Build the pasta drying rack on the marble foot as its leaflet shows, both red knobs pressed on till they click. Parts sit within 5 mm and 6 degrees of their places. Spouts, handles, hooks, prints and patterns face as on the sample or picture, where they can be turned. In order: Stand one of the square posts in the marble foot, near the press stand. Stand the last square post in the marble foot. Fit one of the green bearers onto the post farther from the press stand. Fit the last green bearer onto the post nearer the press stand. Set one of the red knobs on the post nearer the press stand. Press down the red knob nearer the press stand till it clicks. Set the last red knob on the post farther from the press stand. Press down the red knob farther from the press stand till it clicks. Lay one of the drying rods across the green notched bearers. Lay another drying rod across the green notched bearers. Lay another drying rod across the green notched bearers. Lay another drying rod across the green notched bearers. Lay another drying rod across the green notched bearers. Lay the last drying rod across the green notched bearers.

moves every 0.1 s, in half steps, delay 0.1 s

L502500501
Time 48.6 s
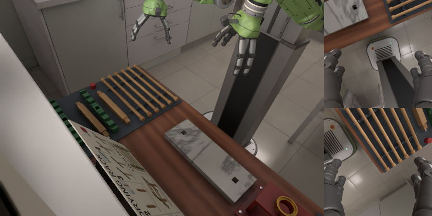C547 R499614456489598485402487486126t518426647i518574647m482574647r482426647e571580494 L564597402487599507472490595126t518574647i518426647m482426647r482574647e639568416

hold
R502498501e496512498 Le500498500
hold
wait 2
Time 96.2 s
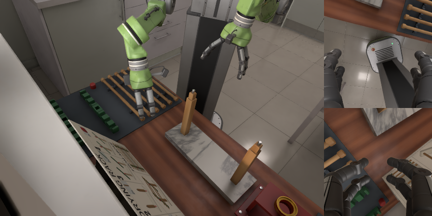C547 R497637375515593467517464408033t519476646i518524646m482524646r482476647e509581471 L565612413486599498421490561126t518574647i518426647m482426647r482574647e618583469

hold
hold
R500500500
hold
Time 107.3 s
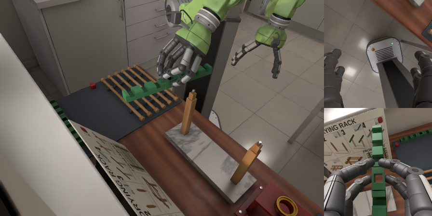C547 R514590363447574458452515586011t519485644i518512644m482520646r482482646e526584450 L593612411487599493405490531126t518574647i518426647m482426647r482574647e624583481

R580526539500478500500t499509496i500489495m500481492r500518492
R562534536500488500500t500517492i500477488m500471486r500528486
R536534523t500514493i500480489m500470485r500529485
R514530510t500506497i500490495m500473487r500526487
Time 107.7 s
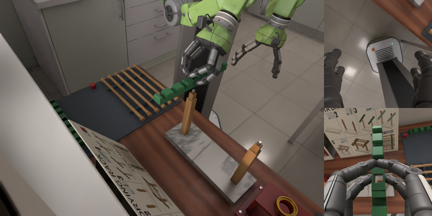C547 R529594369453573451440514579000t518492641i518505640m482519646r482483646e525586458 L593612411487599493405490531126t518574647i518426647m482426647r482574647e624583481

R502520502t500500501i500499501m500481493r500518493
Rt500493503i500509504m500491497r500508497
Rt500489504i500514506m500497499r500502500
R498498502t500493502i500509503m500493498r500506498
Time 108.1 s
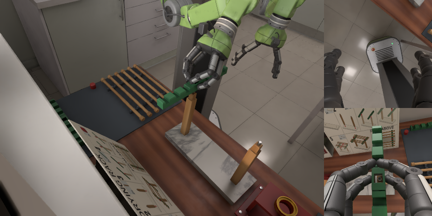C547 R531599370453573451440514578000t518490643i518505641m482519646r482483646e524588460 L593612411487599493405490531126t518574647i518426647m482426647r482574647e624583481

Rt500504498i500496498m500484494r500515494
Rt500514494i500481491m500474489r500525489
Rt500519491i500474486m500466482r500533482
Rt500512494i500482490m500468483r500532483
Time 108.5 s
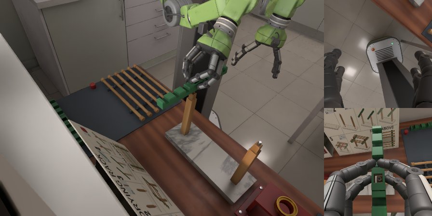C547 R531599370453573451440514578000t518492641i518504640m482518646r482483645e524587460 L593612411487599493405490531126t518574647i518426647m482426647r482574647e624583481

R500500502502498502500t500503499i500495498m500477490r500523490
R500502500503498506500t500496502i500505503m500486495r500513496
R502504498503498510500t500490504i500514506m500497499r500503500
R502506498505500509500t500490503i500514505m500498499r500502499
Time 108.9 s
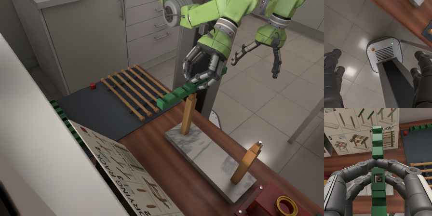C547 R531599370452573451439511578000t518490643i518505641m482518646r482482646e525587459 L593612411487599493405490531126t518574647i518426647m482426647r482574647e624583481

R502508498505500507500t500499500i500503500m500490496r500511496
R502508500503500506500t500509496i500488494m500480492r500520491
R500510502t500518492i500476487m500470485r500530485
R498510502t500517492i500476487m500466482r500533482
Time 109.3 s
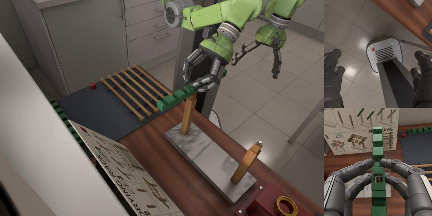C547 R531601369448572453438506578002t518489642i518507641m482519646r482483645e526588458 L593612411487599493405490531126t518574647i518426647m482426647r482574647e624583481

R498510502t500510496i500487493m500468484r500531484
R500508502t500503499i500495499m500476490r500523490
R500510502t500496501i500505502m500486495r500514495
R500510502t500489503i500514505m500496499r500504499
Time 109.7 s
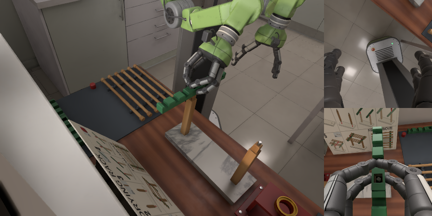C547 R531603369448571453438506578000t518492642i518504640m482518645r482483645e526588458 L593612411487599493405490531126t518574647i518426647m482426647r482574647e624583481

R498510502t500489503i500515505m500497499r500502499
R498510502t500498501i500503501m500489496r500510496
R500508502t500512496i500485494m500477491r500522491
R500508502t500522490i500470484m500465481r500535481
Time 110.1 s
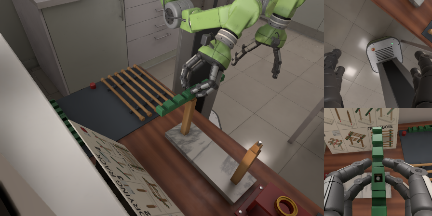C547 R531606369448572453438506578014t518484644i518514644m482519646r482482645e525589459 L593612411487599493405490531126t518574647i518426647m482426647r482574647e624583481

R500508502t500521489i500472483m500461478r500538478
R500510502t500510494i500485491m500466482r500533482
R500510502t500504498i500495497m500475489r500525489
R500510502t500497501i500504502m500484494r500515494
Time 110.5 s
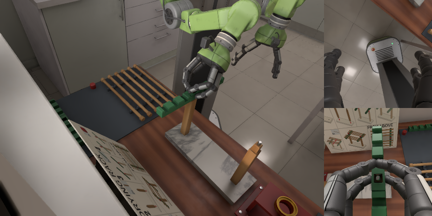C547 R531608369448571453438506578000t518492641i518503639m482518645r482483645e525590459 L593612411487599493405490531126t518574647i518426647m482426647r482574647e624583481

R500506502t500490504i500513506m500494499r500505499
Rt500488504i500515506m500498500r500502500
Rt500494502i500508503m500494498r500507498
R498500500t500507497i500491496m500483493r500518493
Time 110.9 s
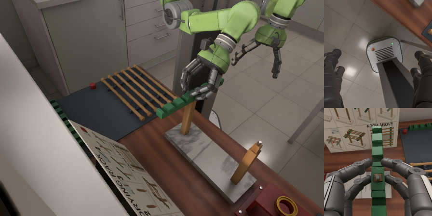C547 R531609370448572453438506578017t518482645i518515645m482519646r482481646e525590460 L593612411487599493405490531126t518574647i518426647m482426647r482574647e624583481

Rt500518492i500477488m500472486r500529486
Rt500521489i500471483m500464480r500536479
Rt500513494i500482490m500466482r500534481
Rt500508496i500488493m500470484r500530484
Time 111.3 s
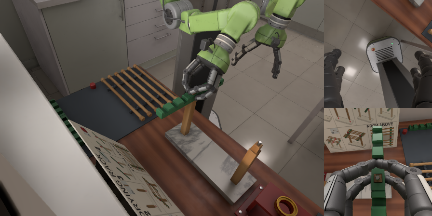C547 R531609369448572453438506578000t518492641i518503639m482518645r482483645e525590460 L593612411487599493405490531126t518574647i518426647m482426647r482574647e624583481

Rt500497501i500503501m500484493r500516493
Rt500484505i500519507m500502500r500498500
Rt500480505i500525507m500508501r500491501
Rt500485504m500509502r500491502
Ri500510502r500492501
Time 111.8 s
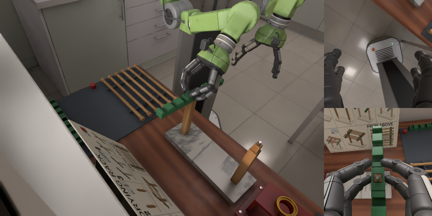C547 R531609369448572453438506578023t518479645i518517645m482521646r482480646e525590460 L593612411487599493405490531126t518574647i518426647m482426647r482574647e624583481

Rm500503500r500497500
Rt500501500r500500499
Rt500501500m500499500r500501500
hold
Ri500499500
Rt500501500
hold
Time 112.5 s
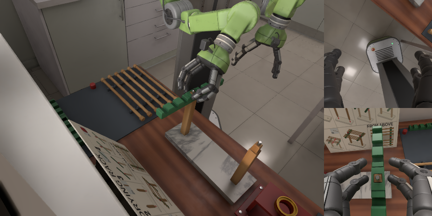C547 R531609369448572453438506578037t518474647i518527647m482526647r482474647e525590460 L593612411487599493405490531126t518574647i518426647m482426647r482574647e624583481

R500492502i500499500r500501500
R500478502
R493464497498502498500
R484454490497506496500
R465446479495514493500
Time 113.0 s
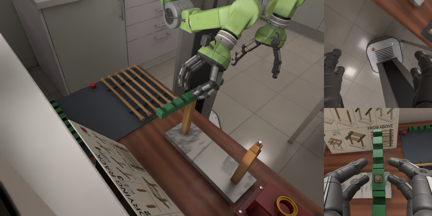C547 R531605369448572453438507579036t518474647i518526647m482526647r482474647e525589459 L593612411487599493405490531126t518574647i518426647m482426647r482574647e624583481

R439446468492524487500
R420452463490530483500
R411462468490534485500
R406476477492536487500
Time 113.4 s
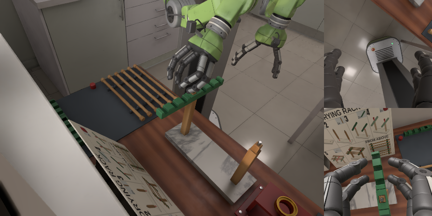C547 R519594363448574458452516587036t518474647i518526647m482526647r482474647e526585452 L593612411487599493405490531126t518574647i518426647m482426647r482574647e624583481

R403488486494536489500
R404502493494536489500
R405514501497538490500
R408526507499538490500
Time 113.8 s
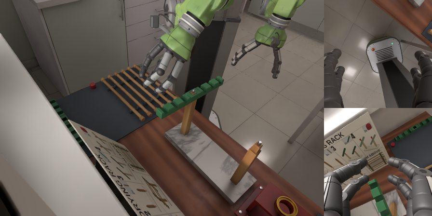C547 R501591359445577467475522594036t518474647i518526647m482526647r482474647e523582445 L593612411487599493405490531126t518574647i518426647m482426647r482574647e624583481

R409534511501536490500
R411540517501536490500
R414546522501536490500
R417552526500536488500
